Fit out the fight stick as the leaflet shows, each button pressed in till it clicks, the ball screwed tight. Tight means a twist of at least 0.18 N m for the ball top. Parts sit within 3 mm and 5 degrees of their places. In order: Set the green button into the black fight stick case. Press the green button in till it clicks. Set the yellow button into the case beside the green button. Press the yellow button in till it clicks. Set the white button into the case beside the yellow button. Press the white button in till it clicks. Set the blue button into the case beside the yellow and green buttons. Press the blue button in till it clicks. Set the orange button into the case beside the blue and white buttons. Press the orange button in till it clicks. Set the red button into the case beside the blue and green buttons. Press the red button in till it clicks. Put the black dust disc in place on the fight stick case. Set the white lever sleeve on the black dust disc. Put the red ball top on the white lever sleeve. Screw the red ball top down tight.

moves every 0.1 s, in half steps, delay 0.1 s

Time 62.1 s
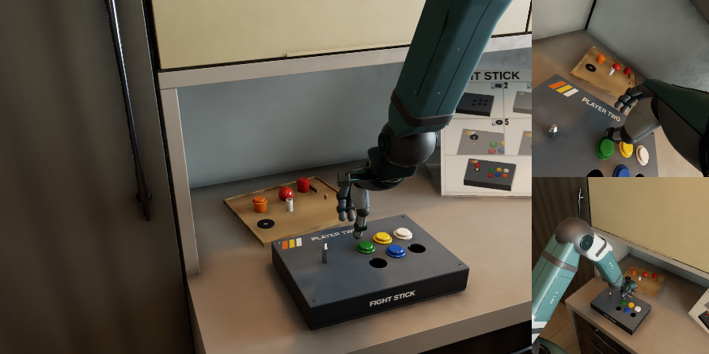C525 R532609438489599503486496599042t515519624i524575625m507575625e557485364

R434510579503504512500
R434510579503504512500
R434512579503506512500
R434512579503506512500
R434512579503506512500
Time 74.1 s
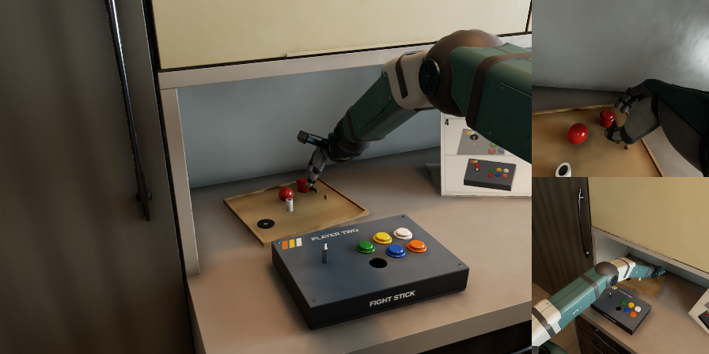C525 R523615501459588524526486596042t515519624i524575625m506576625e557531385

R479516525500498500500
R479522525
R485522515t500504500i500496500m500495500
R494520506
R498516502i500496500m500495500
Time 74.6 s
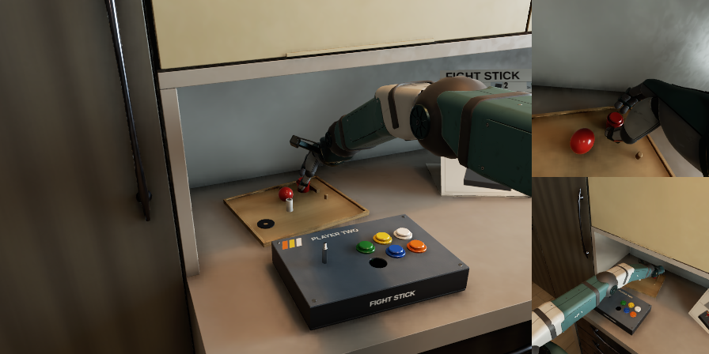C525 R519620506459588523525486596036t515521624i524572625m506572625e555546386

R500510500500500500500t500503500i500496500m500495500
R500502500t500503500i500496500m500495500
Rt500503500i500496500m500495500
Rt500504500i500496500m500495500
Rt500504500i500496500m500495500
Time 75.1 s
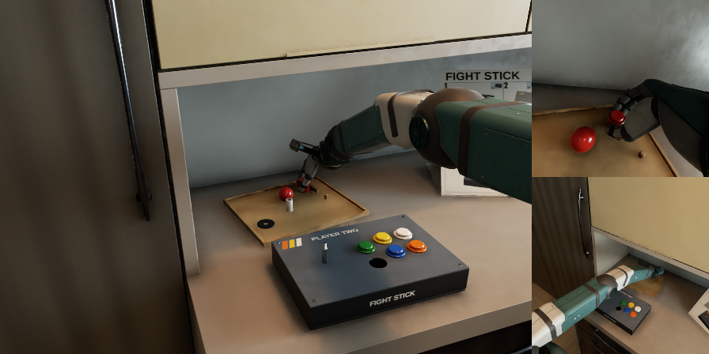C525 R519621506459588523525486596027t515524624i524567625m506565626e555548386

Rt500501500i499500500m500499500
Rt500504499i499499500m500498499
R500498500t500506498i499498499m500498498
R500486498t500508498i500496499m500496498
R500474494t500507499
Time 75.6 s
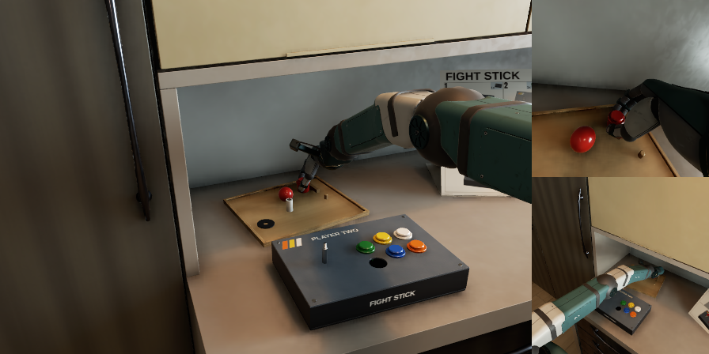C525 R519621506459588523525487596025t515525624i524567625m506565625e555546386

R505468474502498500500
R512474448504498498500
R519478423506498498500
R524482407504498496500
R524486399504496496500
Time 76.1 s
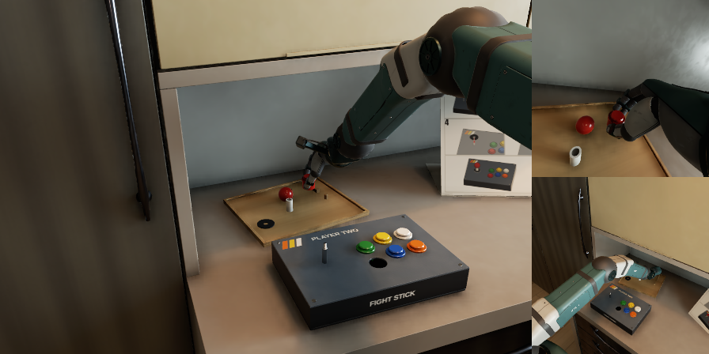C525 R523614491460588526523482596025t515526624i524566625m506564625e556519383

R522486399504496496500
R522486401504496496500
R522486401504498496500
R522488401504498498500
R520488401506498498500
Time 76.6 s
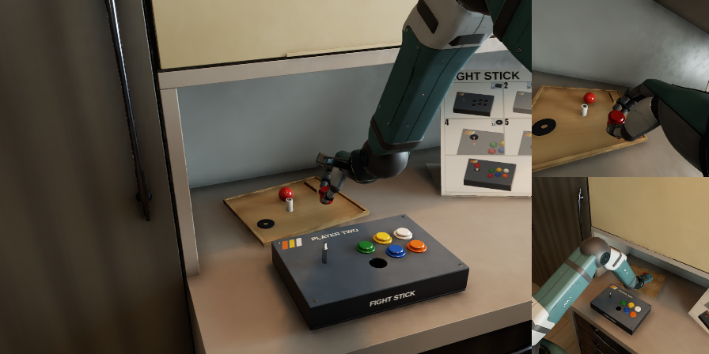C525 R530610465461587530520476595025t515526624i524566625m506564625e558499374

R520486403506496496500
R522486403504496496500
R522488401504498496500
R522488401504498496500
R522492401506498496500
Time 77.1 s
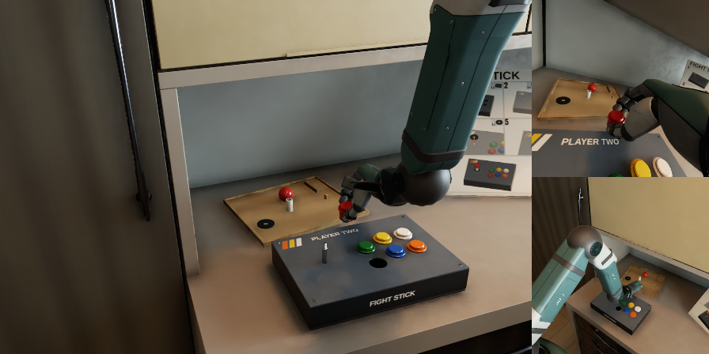C525 R536606439463586534517470594025t515526624i524566625m506564625e560487366

R522498403506498496500
R520502413504498496500
R515502427504498498500
R513504440
R510506452502498498500
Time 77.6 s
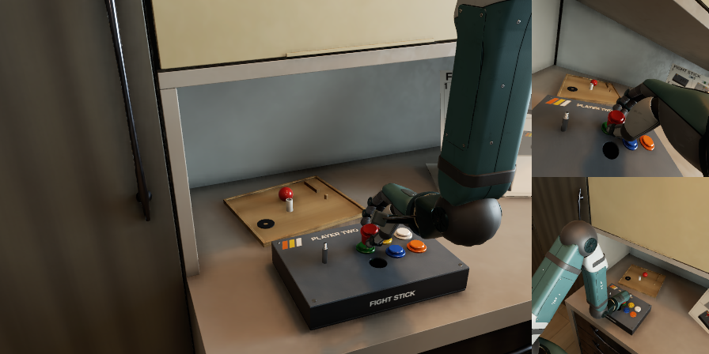C525 R542605418464585538515465592025t515526624i524566625m506564625e561484363

R507510466
R505512476
R503508488500500500500
R500502496
hold
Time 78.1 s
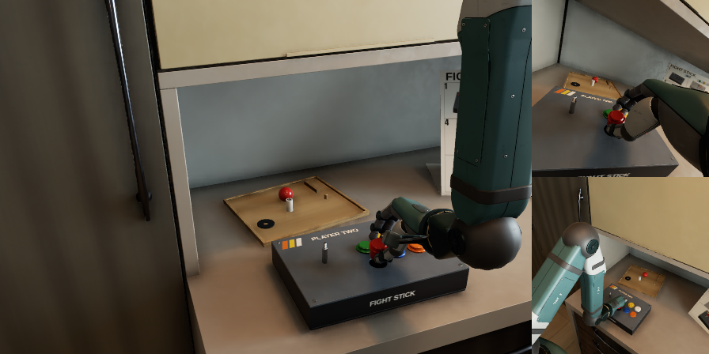C525 R543607412465585539514464592025t515526624i524566625m506564625e561485365

hold
R500504502502500500500
R502508502504500502500
R502514500
R500518498
R500516494
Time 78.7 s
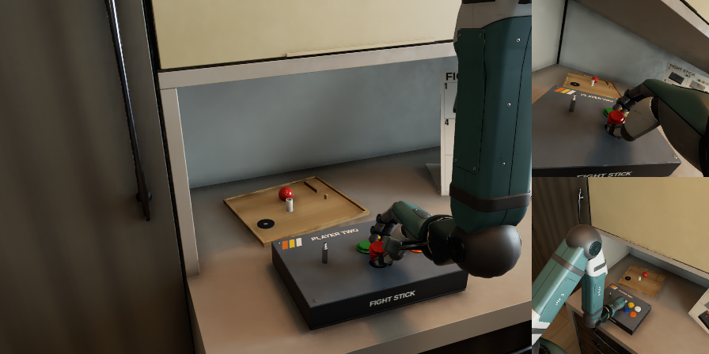C525 R543610412464584540515463592025t515526624i524566625m506564625e560489368

R498510492498500500500
R500504496490502502500
R500504502482504503500
R502506506476508505500
R502506508472508505500t501504499i499495499
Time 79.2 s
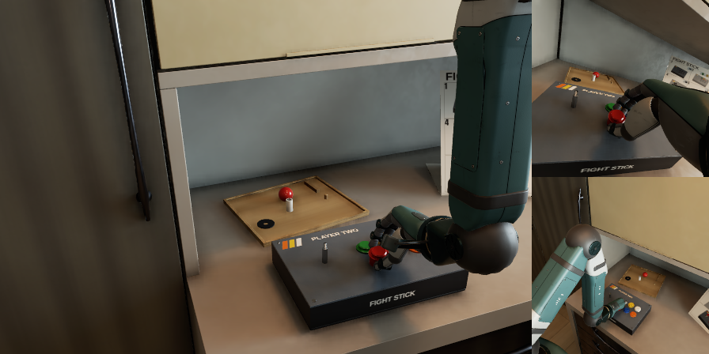C525 R543611412463587532518473595024t515527624i524568625m506566625e561486365

R502508510472510505500
R502508508476510505500
R502506506486506503500
hold
hold
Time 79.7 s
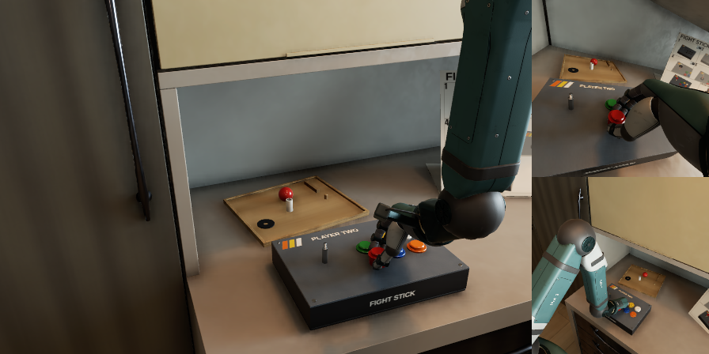C525 R543612413462590519524490596025t515526624i524567625m506565625e562482361

R502504500
Rt501504499i499497499m500497499
Rt500501500i500499500m500499500
R502502500t500499500i500501500m500501500
R502500500t500497500i500503500m500504500
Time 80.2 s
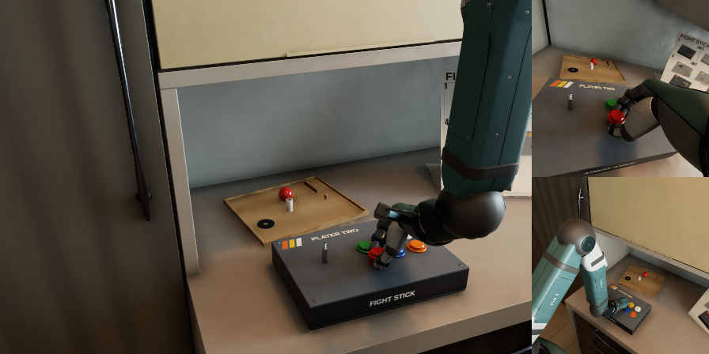C525 R543612413462590519524490596026t516526624i524568625m507565625e562482361

R500498500t500495500i500505500m500506500
R500496500t499492500i500507500m500510500
R500494500i500505500m500507500
R500492502498494492500t499497501m500504500
R498490502497486486500
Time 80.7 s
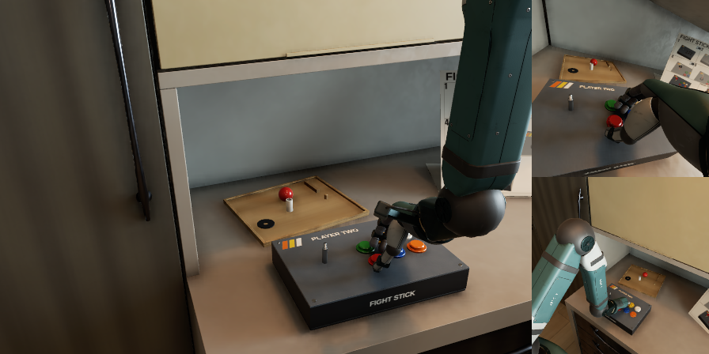C525 R543611413463591518523490597042t515518624i524575625m507575625e562480360

R498488502495482482500t500501500
R498490500495482480500
R498492494495480480500
R499496488495476478500
R499498484493474476500
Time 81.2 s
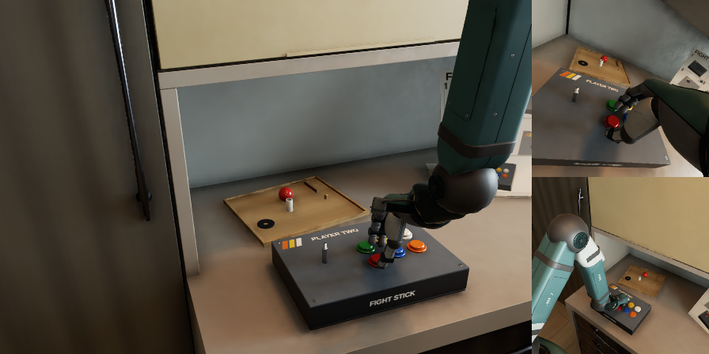C525 R543609412479597509503492600041t515519624i524575625m507575625e563476355

R501500482493474478500
R501498484495474478500
R499500484495474480500
R499504486495478482500
R498510490495484488500
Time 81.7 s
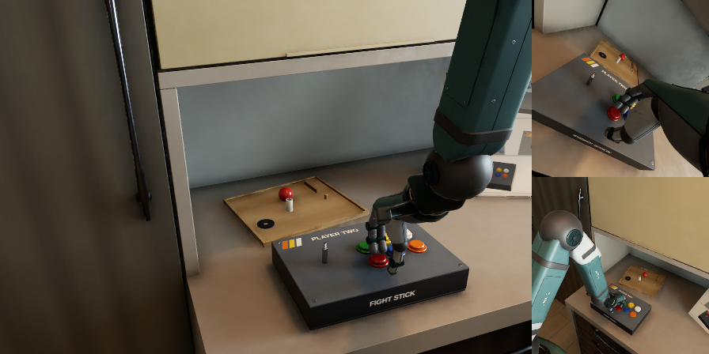C525 R544609407497600501479498598041t515519624i524575625m507575625e562474352

R500516494496492494500
R500520496
R500530496
R500536496m500500501
R500536494i500500501
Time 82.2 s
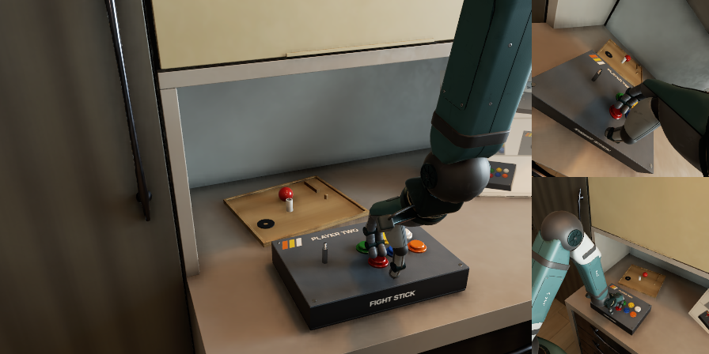C525 R544611407499600503476497597039t515519624i524573624m506573624e562475354

hold
R502534492i500502502m500503502
hold
R502530492i501503502m501504503
R502516492
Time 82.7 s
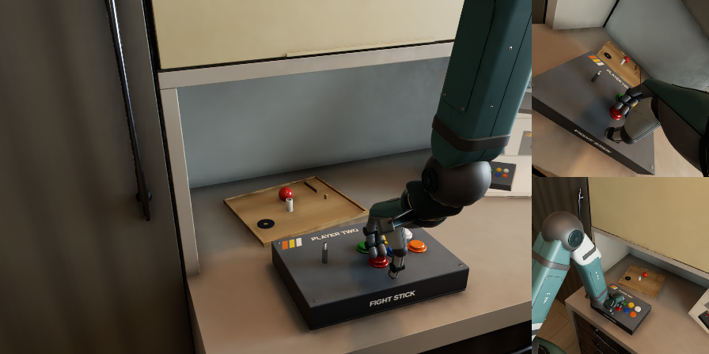C525 R544611407498600504476495597039t515519624i523573625m506573624e561475354

R502496494490498496500i501503502m501504503
R500482496i501503501m501503502
R498468502i500501500
R487456515498500500500i500499499m500499499
R477456531500496500500m499498498
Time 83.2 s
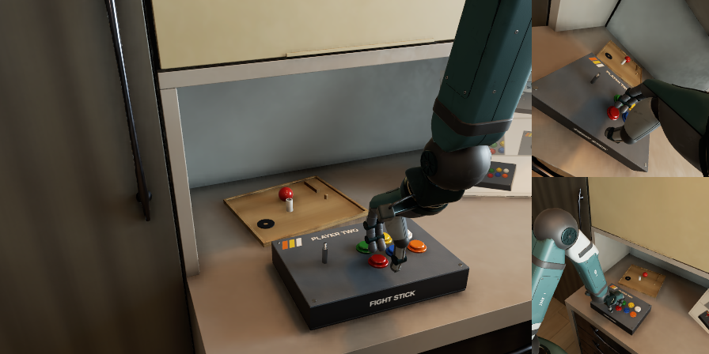C525 R543604408500600500475500597042t515519624i524576626m507577627e563471348

R470468537500496500500
R473482533498496500500i500499500
R483492521
hold
R498500500
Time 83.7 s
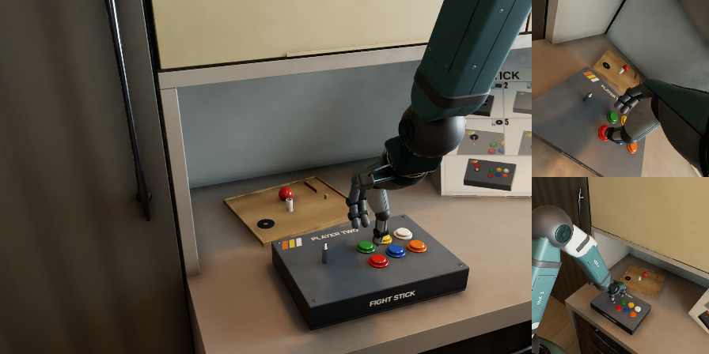C525 R538600414500600500472500596041t515519624i524574626m506575625e562470346

hold
hold
Rt500497501i499505501m500496498
Rt500487502i497515502m499481487
Rt500477501i495525500m499473471
Rt500474498i493525497m500475456
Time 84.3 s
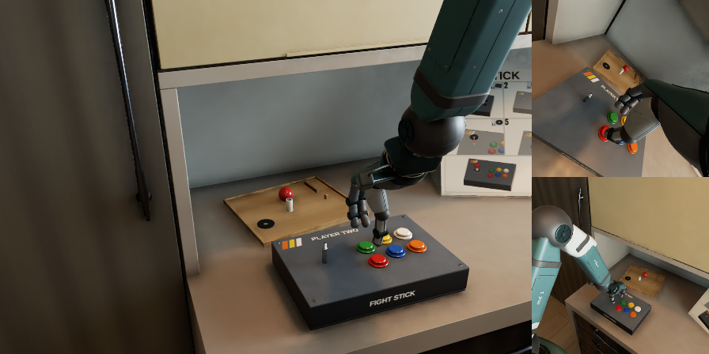C525 R538600414500600500472500596047t515511626i522585627m505562617e562470346

Rt500481497i494516496m501487467
Rm501496480
Rm501500492
hold
Rm500500498
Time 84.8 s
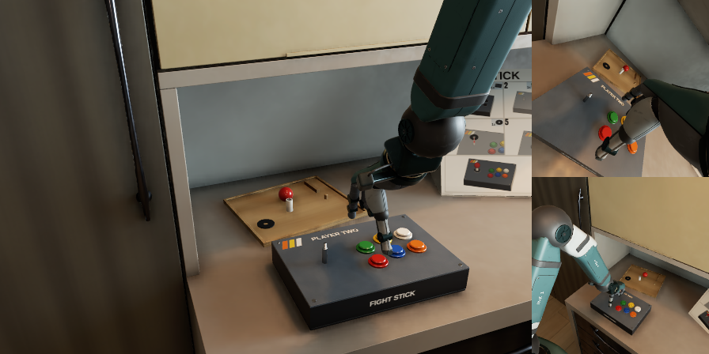C525 R538600414500600500472500596071t515488623i516605624m506544575e562470346

Rt500502500i499496501
R494502510t500511501i499482498
R485502521500500502500t500515501i500483497
R472502537t500514498i500486492
R462502548500498502500t500512492i501487485
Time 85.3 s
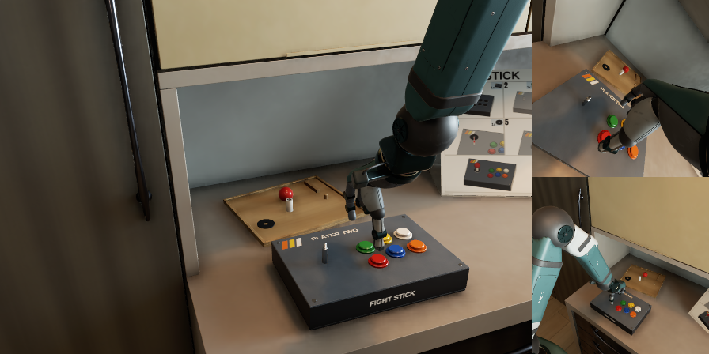C525 R535600418499600500472500596048t515502624i515587621m506544574e560472349

R458504556500498504500t501513483i501490487
R457506558500500504500t501510485i501497492
R457508558500500504500t499504491i500499497
R455512558500500504500t499501498
R458518556t499502500i500496499m500500498
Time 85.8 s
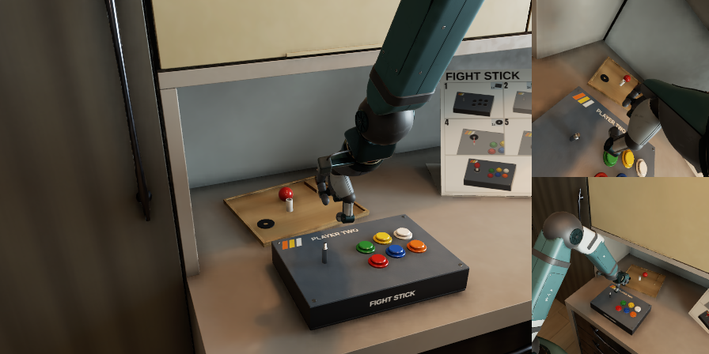C525 R523602433496600499471500596030t515515608i516577607m506544574e555480357

R460524554500500504500t500501500i500499500m500500501
R460526554t500503499i500498500m500500499
R458528554500502504500t501501498i500502500m500500501
R458528554500502504500t501500499
R460528552
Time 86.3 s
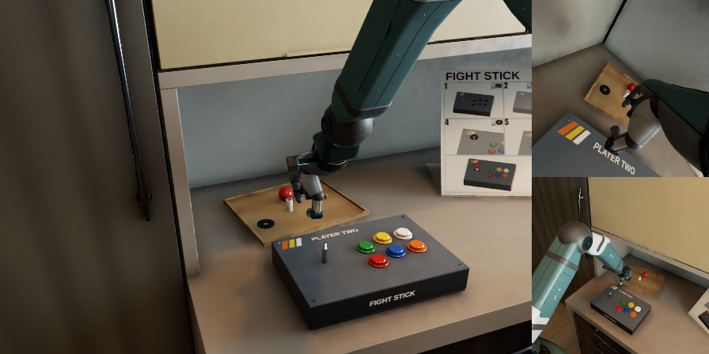C525 R512609448494600497472501596028t516517607i516576607m506544574e549492367

R462528552500502504500
R462530552
R462530550
R464530548502500504500
R468526541502502504500
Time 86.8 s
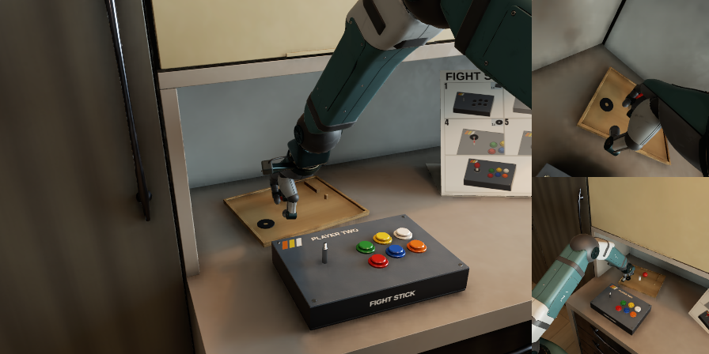C525 R502617461491600497473501596028t516517607i516577607m506544574e544507374

R477520533
R485512521
hold
hold
hold
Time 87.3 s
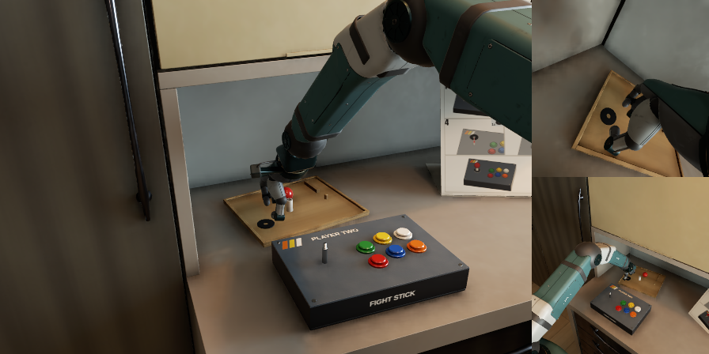C525 R498620466490599497473500596028t516517607i516577607m506544574e543514377

R490510506500500500500
R482524509500498500500
R482534507
R488534503
R494530502500500500500
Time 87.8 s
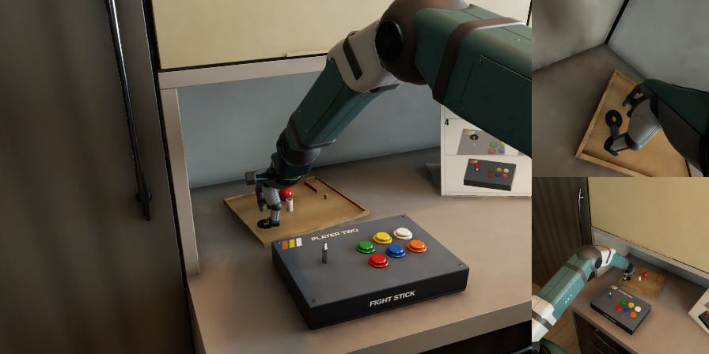C525 R495626467490599497472500596028t516517607i516577607m506544574e541521378

R498524502
R500514500
hold
Rt500506500i500495501
hold
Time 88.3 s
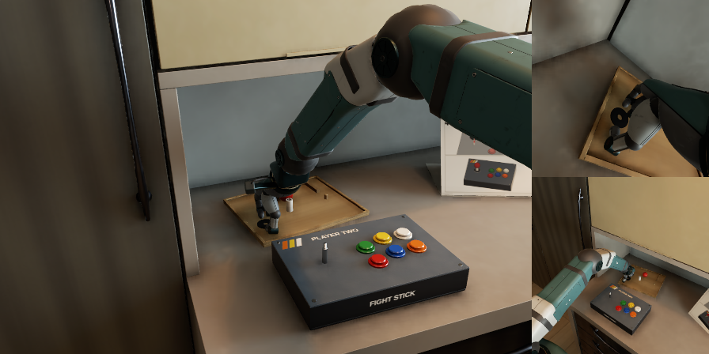C525 R495629468490599497472500596028t516517607i516576607m506544574e541523379

Ri500495500
Ri501495500
Ri501495500
Ri501495500
Rt500496500i501495500
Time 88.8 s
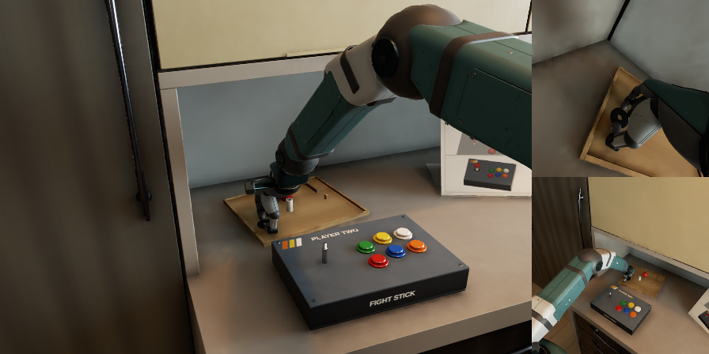C525 R495629468490599497472500596019t516522607i517569608m506544574e541523379

Rt500500499i500499499
Rt500503499i500498499m500500497
hold
R500500500t500504499i500497499m500500497
R500494502m500500497
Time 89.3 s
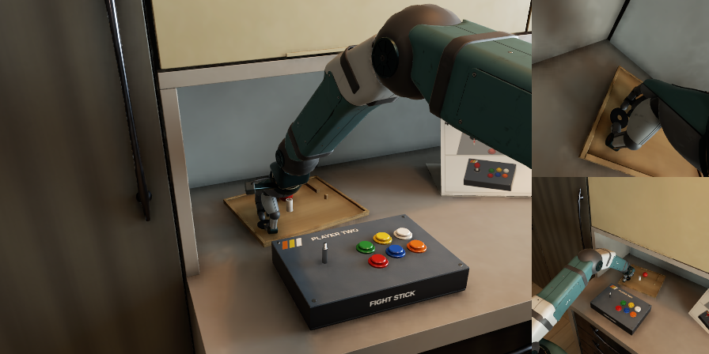C525 R495629467490599497472500596018t516523607i517569608m506544571e541523379

R500486502m500500497
R500480500m500500497
R500478498
R502474494m500500497
R507472486
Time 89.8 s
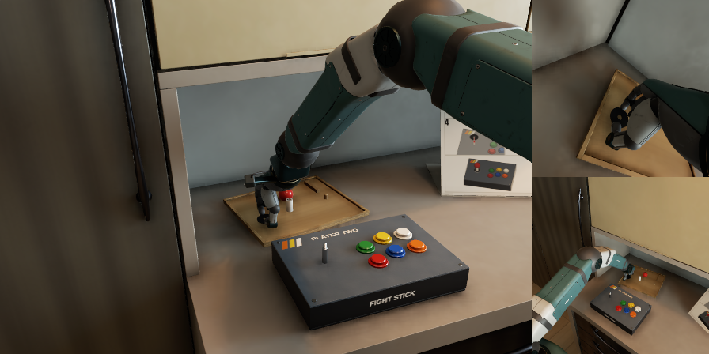C525 R495624467490599497472500596018t517523606i517569608m506544567e541519378

R518468465
R527468441t500502499m500501498
R535464423
R542462412
R544462406
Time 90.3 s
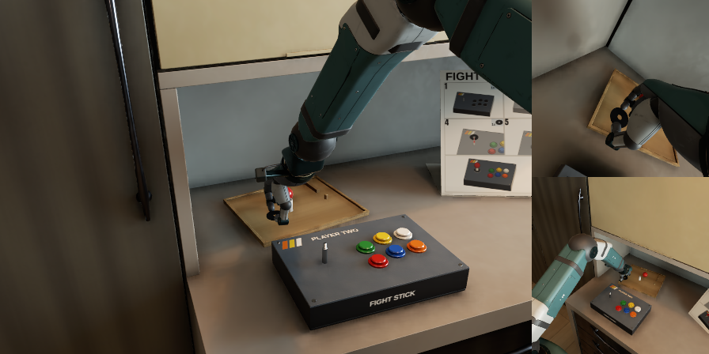C525 R503615452490599498472499596019t517523607i517569608m506545564e545500370

R544462404
R544460404
R544462406498502500500
R540468416
R533478425
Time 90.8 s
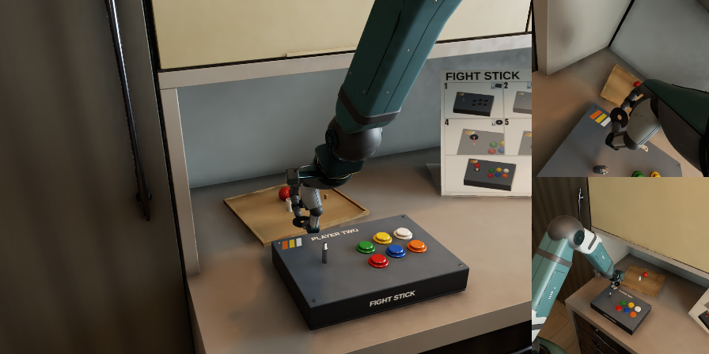C525 R514605427489599498473499596019t517523607i517569608m506545564e551480357

R527492441
R522502453
R515508467
R511512476
R507508486
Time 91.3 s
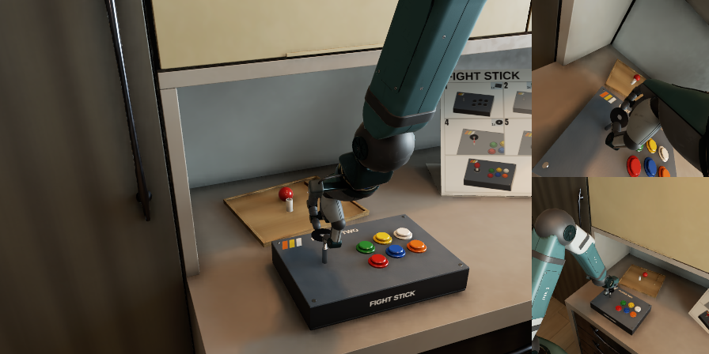C525 R520605416490599497473500596019t517523607i517569608m506545564e553476352

hold
hold
hold
R500504502498504502500
R500508500498506504500
R500510500
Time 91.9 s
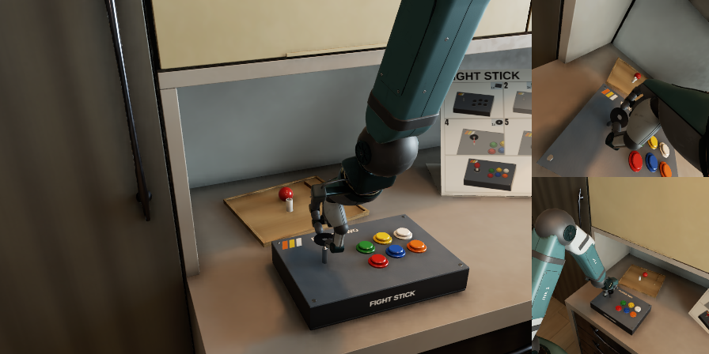C525 R520606415489599496475501597019t517523607i517569608m506545564e553476353

R500514500
R502516500
R502518500
R500522500
R500524500
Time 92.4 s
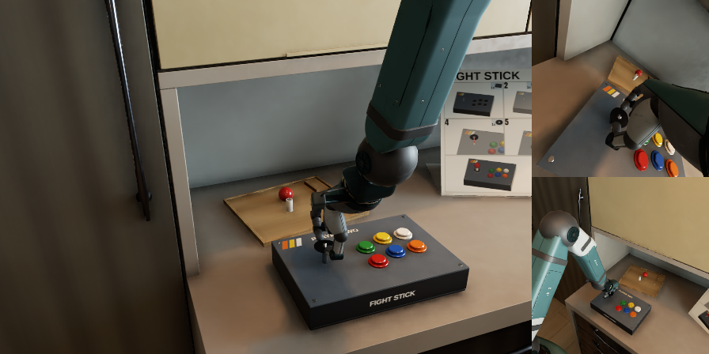C525 R520610415488599496476501597019t517523607i517569608m506545564e552479356

R500526500
R500526500
R500520500
R500514500i501496499
Rt500501500i500499500
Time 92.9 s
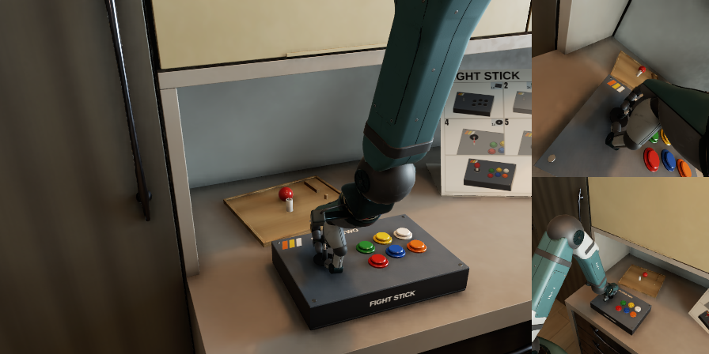C525 R520617415488599496476501597019t517523607i517569608m506545564e550483359

R500502500t500499500i500501500
Rt499496500i499503500
Rt499494501i499506500
Rt499495500i499507500m500499504
Rt499497500m500500506
